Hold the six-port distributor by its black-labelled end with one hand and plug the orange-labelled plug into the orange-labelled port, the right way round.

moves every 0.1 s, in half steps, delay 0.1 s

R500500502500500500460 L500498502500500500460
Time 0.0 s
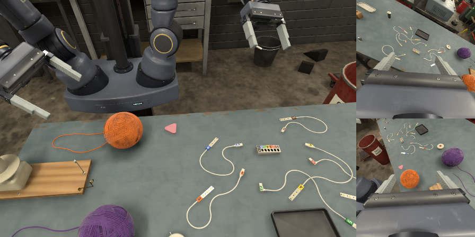C547 R428574345578560482468513406110e354508422 L558574391516550415408476469110e483503448

R508502499502500500460 L495504493504502499460
R523506493506500499460 L491512479508508497460
R549516482512500498500 L482526453517516494500
R576526472519502496500 L473542430529524492460
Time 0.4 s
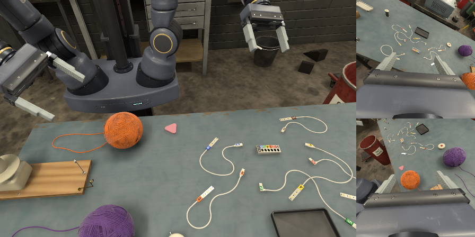C547 R433575343578561485468517407110e356508416 L556577386512556418406480473089e485504449

R600534463525502495500 L464552410538532489460
R608536460527502496460 L463556402542536488460
R606534462527502496460 L463556404540534487462
R604532466527502496460 L464552408538534487500
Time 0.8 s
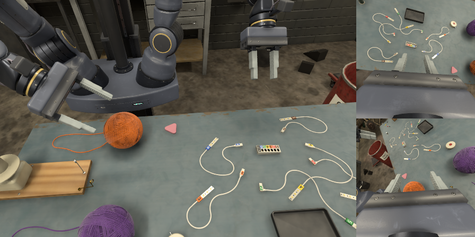C547 R455583335579561496468536412063e369511394 L549589365499577436400493493031e498505447

R599530467525502495460 L465548416536532487500
R595528469523502495471 L468544421534530488500
R593528468523502495500 L469544419534530486500
R600532465525502495500 L469550413538532485500
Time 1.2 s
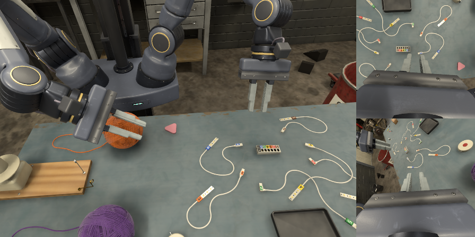C547 R476590327581558506468552421019e384520378 L542599347494591460401500516022e521513438

R608538462529502494500 L468558407542534486500
R603542470527504494500 L473564418540532485500e546574357
R594544478525504495500 L475566434536532487500
R572542492521502495500 L483560463528526490500
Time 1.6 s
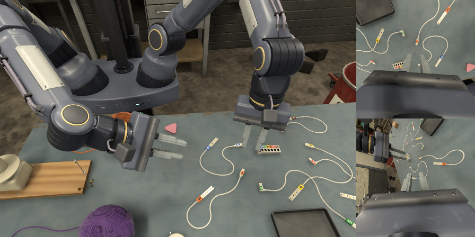C547 R499599321583554516469568434019e403536365 L536613328497599490409501541022e533529409

R554542503517502496500 L494554487521518493500
R533532507510502497500 L498542500513510494500
R519520507506500497500 L498528502
R507508505 L497514504
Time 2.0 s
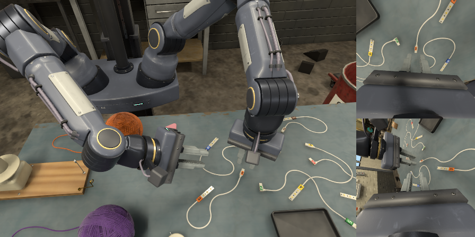C547 R508607321584550521470575441019e409545362 L536623326500600501413500548022e534535399

hold
hold
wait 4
R495498503 L497496504
hold
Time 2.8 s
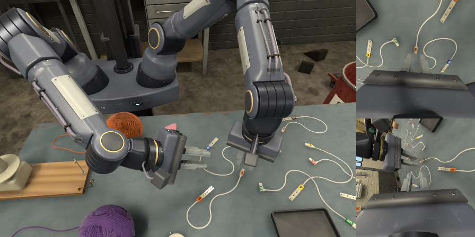C547 R508607321584550521470575441019e409545361 L536623327500600500412500548022e534535400

hold
hold
L498506502500502500500
L498516502
L500522502
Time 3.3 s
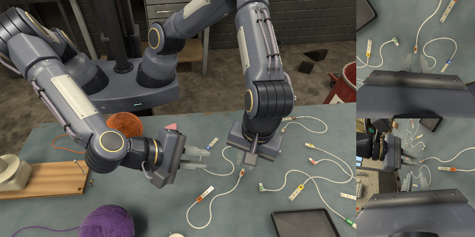C547 R508607322584550521470575441019e409545361 L535624327500600500413500549022e534536399

L500522502
L497516504
L497510504
L498504502
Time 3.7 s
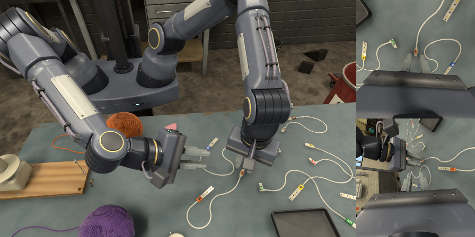C547 R508607322584550521470575441019e409545361 L536629327500600500413500549022e534537398

hold
hold
hold
L498498502500500500478
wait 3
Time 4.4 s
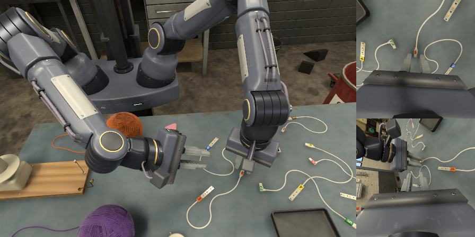C547 R508607322584550521470575441019e409545361 L536629327500600500413500549022e535537398

hold
hold
hold
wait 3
L498482502498500500500
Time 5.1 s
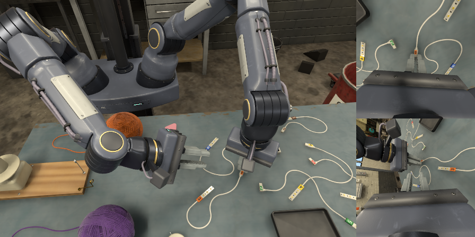C547 R508607322584550521470575441019e409545361 L536629327500600500413500549007e535537398

L498468502496500501500
R498496502 L494458499489496509500
L488460498480490515500e514484542
R498498502500502500500 L472458498469486522500
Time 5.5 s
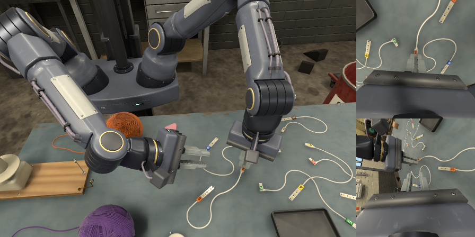C547 R508607321584550521470575441019e409545361 L535622326494600492411499546007e535534404

L453462502462486525500
R498498502500500500500 L441468502460484527500
L435478503460484529500
L437488504460486529500
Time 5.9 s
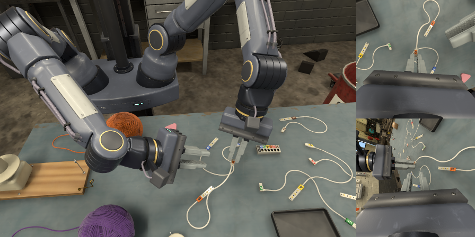C547 R508607321584550521470575441019e409545361 L523616326479590463407493537007e536527418

L441490506462486527500
R498498502 L455490506471488520500
L469494504482492514500
L484496502491496507500
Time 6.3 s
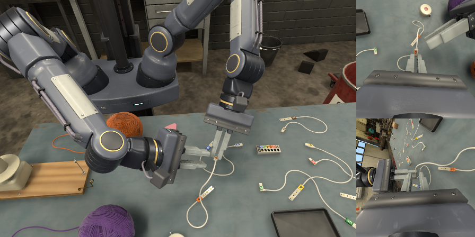C547 R508607321584550521470575441019e409545361 L514614327470576442406486531007e539527427

hold
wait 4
L496500501
hold
hold
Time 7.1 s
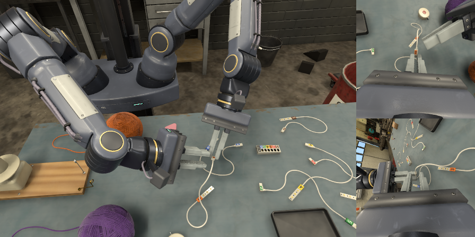C547 R508607321584550521470575441019e409545361 L513615327470575441406486530007e539527427

hold
R508504503
R517510506
R521514509
R519512507500500500500
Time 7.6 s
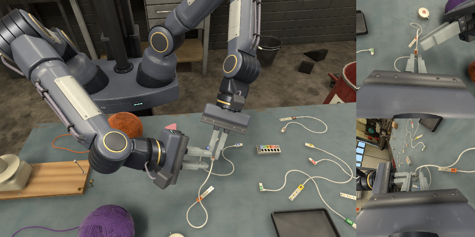C547 R511609322584550521470575441019e412547361 L513615327470575441406486530007e539527427

R515508506
R509506505
R504500503
hold
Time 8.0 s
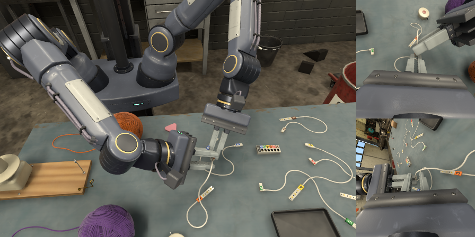C547 R514611323584550521470575441019e414549361 L513615327470575441406486530007e539527427

hold
hold
R498498502500500500481
hold
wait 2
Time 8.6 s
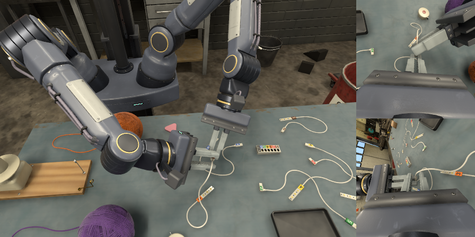C547 R514611323584550521470575441007e414549361 L513615327470575441406486530007e539527427

hold
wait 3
L498498502498500500535
hold
hold
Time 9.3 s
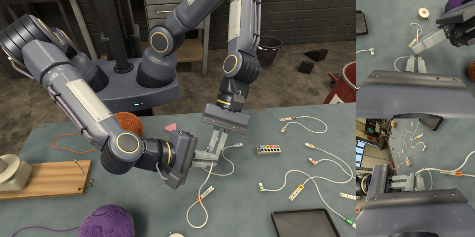C547 R514611323584550521470575441005e414549361 L513615327470575441406486530007e539527427

hold
hold
hold
hold
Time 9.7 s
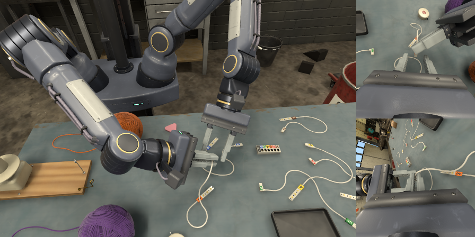C547 R514611323584550521470575441005e414549361 L513615327470575441406486531042e539528427

hold
L501498508
L505496521
R497498504498500500500 L510496528500492498500
R495498503 L513498522501478496500
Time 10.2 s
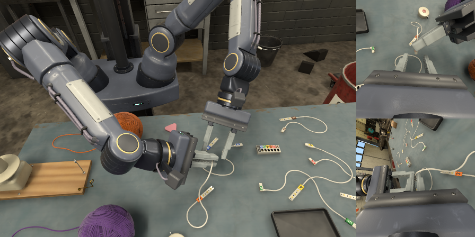C547 R514611323584550521470575441005e414549361 L515614330471575440405486529042e538526430

R494498503494496499500 L514500514499470496500
R490498501492494499500 L515500508499468496500
R490498503490492499500 L519500509499468494500
R487498504488492498500 L517500508497468494500
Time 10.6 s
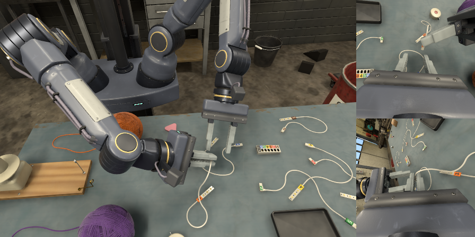C547 R513611323583551522473572436005e413548361 L518615332488575435401490506042e528518429

R489498505488494498500 L515500508499472496500
R489498505490494499500 L513498506499476496500
R489498505490492499500 L513498506499478496500
R489498505490492499500 L513500506499478496500
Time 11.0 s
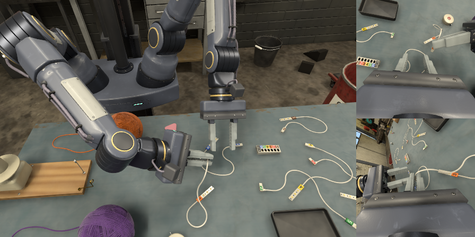C547 R511611324583552522477567429005e411547361 L521615333503574433401492488042e517513425

R489496505490494499500 L513500506499478496500
R490496503488492498500 L515502506499474496500
R485498504484490498500 L519502507499470496500
R483498504482490498500 L521500507499466494500e437490461
